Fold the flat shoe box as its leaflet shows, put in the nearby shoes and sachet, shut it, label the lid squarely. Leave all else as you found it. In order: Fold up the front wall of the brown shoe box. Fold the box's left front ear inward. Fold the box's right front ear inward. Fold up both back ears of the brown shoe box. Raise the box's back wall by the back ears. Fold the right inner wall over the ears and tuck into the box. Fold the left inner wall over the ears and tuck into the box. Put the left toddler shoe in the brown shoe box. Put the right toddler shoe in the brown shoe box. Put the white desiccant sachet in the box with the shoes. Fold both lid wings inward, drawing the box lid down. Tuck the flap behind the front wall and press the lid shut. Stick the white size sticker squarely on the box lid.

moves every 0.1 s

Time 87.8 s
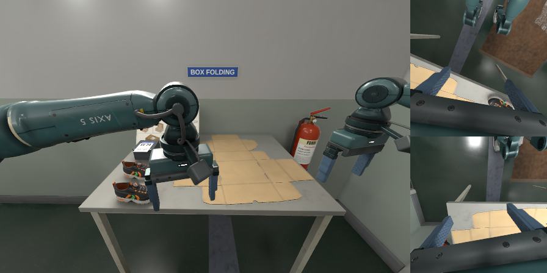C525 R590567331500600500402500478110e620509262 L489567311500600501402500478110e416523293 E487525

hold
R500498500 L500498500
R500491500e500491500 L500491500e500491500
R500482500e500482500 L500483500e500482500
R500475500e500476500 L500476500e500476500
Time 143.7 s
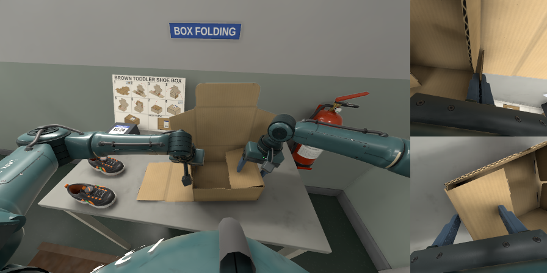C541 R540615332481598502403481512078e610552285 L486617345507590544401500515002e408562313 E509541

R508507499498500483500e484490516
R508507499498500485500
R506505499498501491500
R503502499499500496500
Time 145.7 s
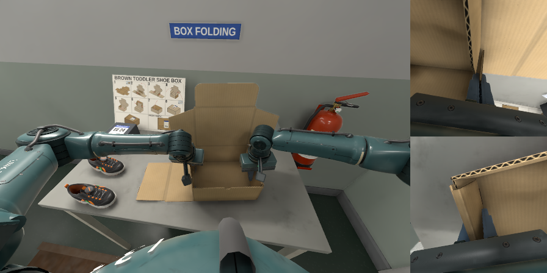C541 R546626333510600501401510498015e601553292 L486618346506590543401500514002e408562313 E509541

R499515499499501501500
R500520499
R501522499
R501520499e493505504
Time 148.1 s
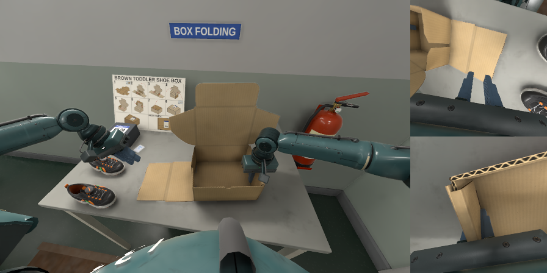C541 R546630333501600500400501498009e604555290 L434606337551586505414551499022e370547271 E509541

L474504499496502492500
L491501500
hold
hold
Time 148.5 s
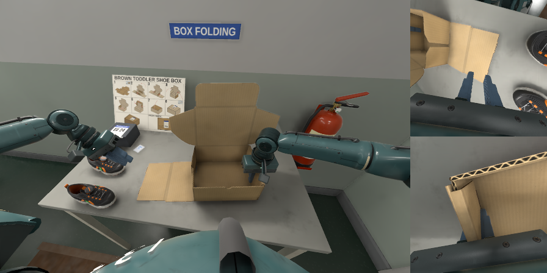C541 R546630332501600500400501498009e604555290 L430606337555583502417555498022e369546269 E509541

hold
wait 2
L501501499
hold
hold
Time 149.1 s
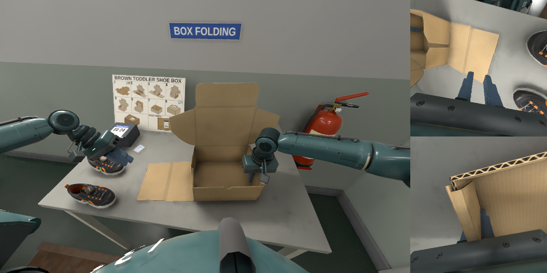C541 R546630332501600500400501498009e604555290 L430606337555583502417555498022e369546269 E509541

hold
R501499500500500509500 L498503500500500499478
R503499500500500518500 L497506500
R505500500500500522500 L497507500500500498500
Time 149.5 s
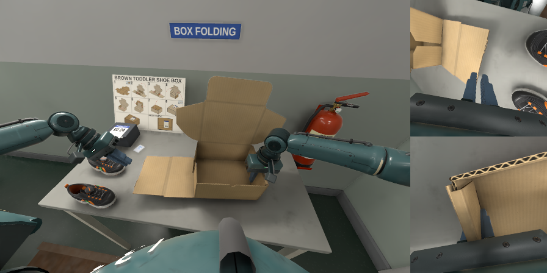C541 R547629332485599500401485498009e609556286 L429608337556583502417556498006e369546268 E509541

R505500501500500521500 L501506500500500498500
R503500501500501513500 L511509501
L524512501500500499500
R499499500500500501500 L533510501500500497500
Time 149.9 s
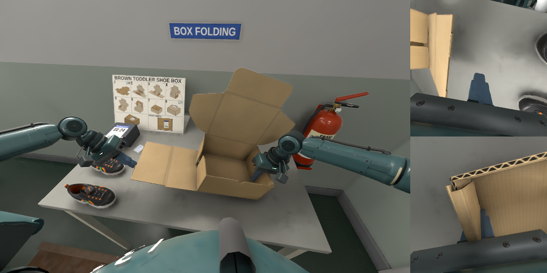C541 R548630333470595499405470499009e614559279 L435612337558581501419558498000e370548271 E509541

L533505501500500495500
L522501500500500496500
R500500500
R500500500501500501500 L501500500
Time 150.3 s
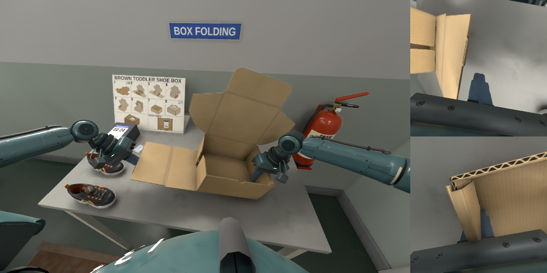C541 R548629333470595499405470498009e614559279 L443612337561579501421561498000e371551274 E509541

hold
hold
R498500499500500492500 L501502500500500502540
R496500499500500485500 L502504500500500503540
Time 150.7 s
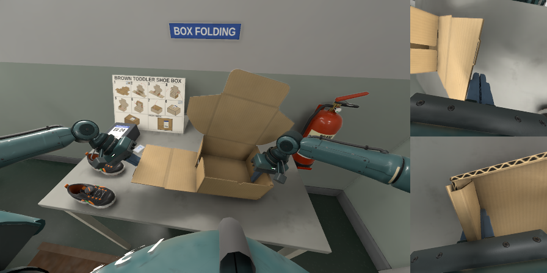C541 R547630332476597500403476498009e613559280 L443613337560580501420560498005e371551274 E509541

R494499500500500482500e480488524 L507503500500500500540
R496499500500500483500 L512499501500500495540
R498499500501500487500 L518493500501500492540
R499500500501500491500 L523487501501500491540e502500505
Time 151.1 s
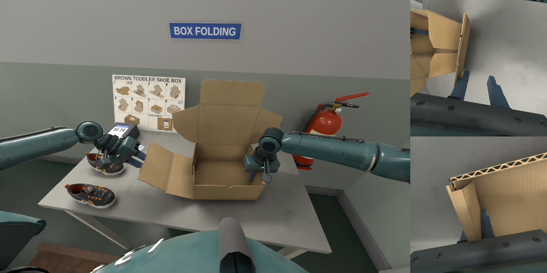C541 R546629332497600500400497499009e606555288 L449612337566575502425566499041e372552275 E509541

L530482501500500489540e503501507
R500500500500499498500 L537480502500500488532e505502511
L543483501500500488500e507507513
L547485501501500489500
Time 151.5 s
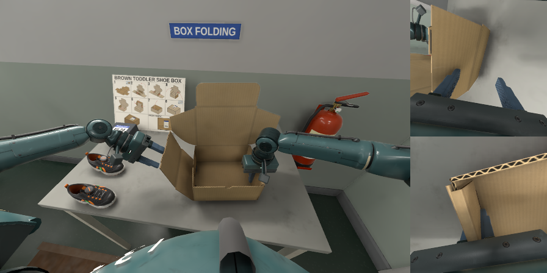C541 R546629332500600500400500499009e604554290 L462605338576565502435576499073e374553280 E509541

L550488501500500491500
L551491501
L545497501500500500500
L537502501500500504500
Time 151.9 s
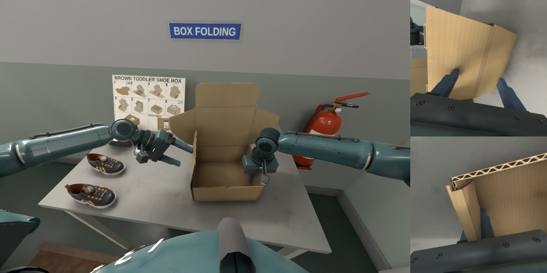C541 R546630332500600500400500498009e604554290 L482601338580560501440580499078e381558290 E509541

L527508500500500509500
L521511500500500514500e520494526
L515513500499500517500e522490527
L510514500499500519500
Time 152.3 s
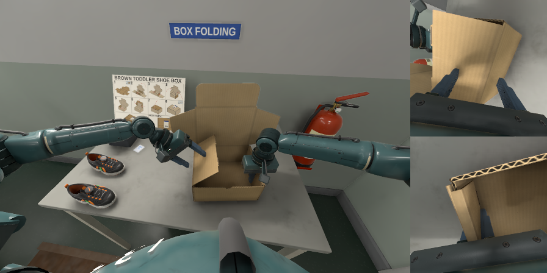C541 R546630332501600500400501498009e604554289 L492606338566575501425566498078e389556300 E509541

L506514500499500520500
L502514499500500520500
L500513499499500519500
L498512499499500520500
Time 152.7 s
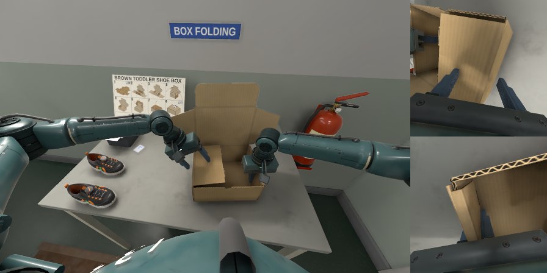C541 R546630332501600500400501498009e604554290 L493610338546589501411546498078e398553309 E509541

L496510500499500520500
L495509499499501520500
L494508499499501520500
L493508499499500519500
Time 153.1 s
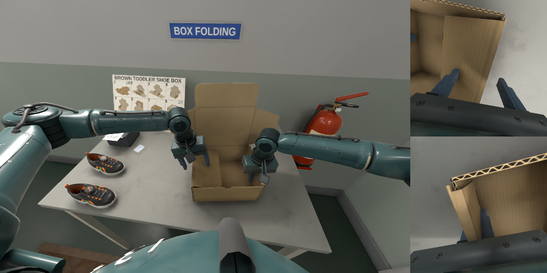C541 R546629332501600501400501498009e604554290 L491614338519598500402519498078e409550316 E509541

L493507499500500517500e523491511
L492507499500500515500
L494505500499500510500
L497503500499500504500
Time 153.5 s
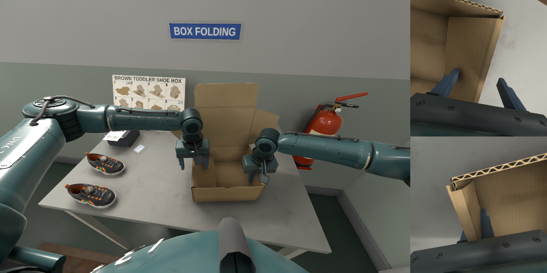C541 R546630332501600501400501497009e604554290 L489616338499600500400499498078e417548320 E509541

L498502500
hold
L498505499500500501460
L497521495499500507460
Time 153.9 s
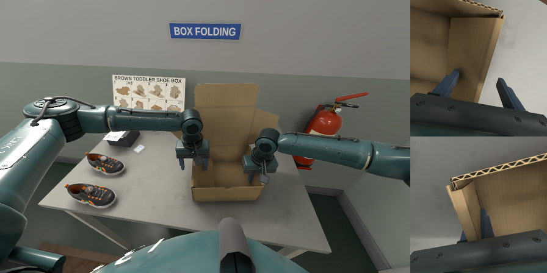C541 R546630332501600501400501497009e604554290 L488617338498600501400498498071e417548320 E509541

L496536491499500513460
L497531492499500512460
L498514497500500508460
L495505499500500505464
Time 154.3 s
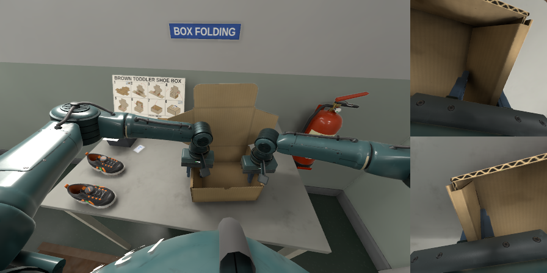C541 R545630332501600501400501497009e604554290 L489625336485599500401485498038e425552322 E509541

L494504500
L494503500
L497503499
L498502499
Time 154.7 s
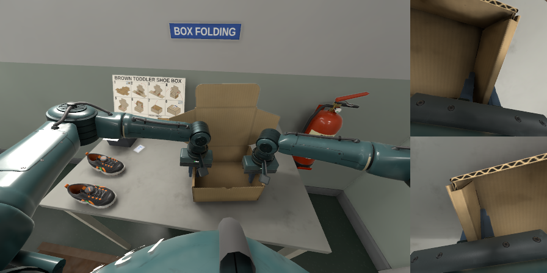C541 R546630332500600501400500497009e605555289 L488625336486599500401486498017e424551321 E509541

L498501499499500504500
L499502499499500501496
L499505499500500499500
L499510499500500499500
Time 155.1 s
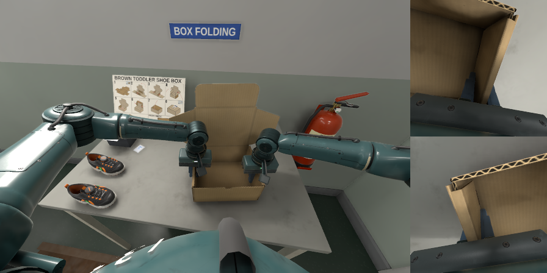C541 R546630332500600501400500497009e605554289 L488625336490599501401490498015e422552321 E509541

L499516499500500500500
L499521499499500501500e504508500
L498523499e507507501
L498520499
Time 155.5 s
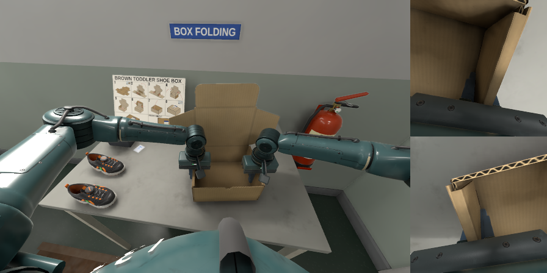C541 R546630333501600501400501498009e604555290 L488629337493600501400493498014e421553321 E509541

L498519499
L498519499
hold
L498519499499499503500
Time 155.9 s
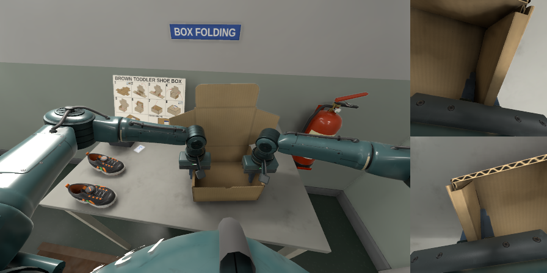C541 R546630333501600501400501498009e604555290 L488629337493600501400493498014e422554321 E509541

hold
R499499501
hold
R499500501499500500527 L498517499499499502540
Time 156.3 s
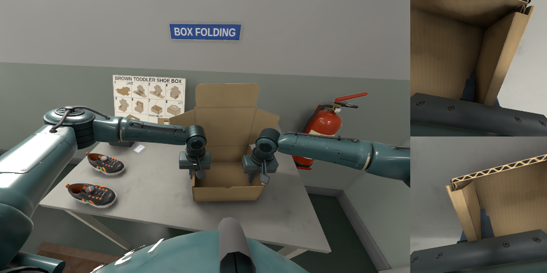C541 R546630333501600501400501498009e604555290 L488629337493600501400493498014e422554321 E509541

R499502502499500498500 L498509499499499500540
R499503503499500496500 L498500499499499498540
R500498503500500498500 L499493499499499497540
R500490501500500501500 L500486499500500496540
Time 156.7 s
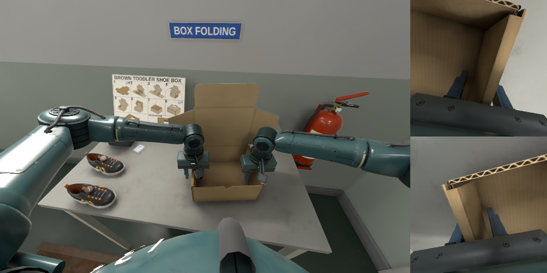C541 R545629333503600500400503497036e603554291 L488627336496600500400496498049e420553320 E509541

R501473500501500503500 L501470500502500496535
R500458499502500503500 L500456501503500497500
R501450500502500502500 L500448501503500498500e492473499
R503450500502500501500 L498448499502498499500e491472499
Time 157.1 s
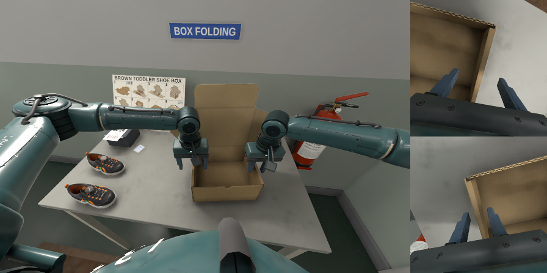C541 R546614333500600503400500497036e607548289 L488612336500600503400500498080e415546319 E509541

R513454499503500500500 L487456496503492500500e484476493
R526461497504500500500 L474466492504485501500
R539473496505500500500e527486471 L464481490504480501500
R547484496505500500500e529490465 L460493489503477501500
